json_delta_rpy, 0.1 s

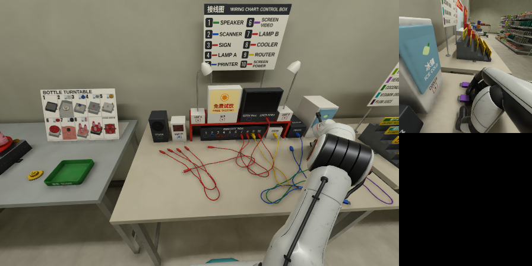R 674 -603 6, 50 -10 -86, -20 -98 0, 21, tips 24 37 154, 24 96 156, 9 62 105, -14 57 94, -30 55 85. Base. Head -3 37. Camera 28 150 622, 80 -4 -60, -5 -100 0

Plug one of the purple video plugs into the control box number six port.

{"arm": {"position": {"x": -0.4, "y": 2.1, "z": -0.6}}}
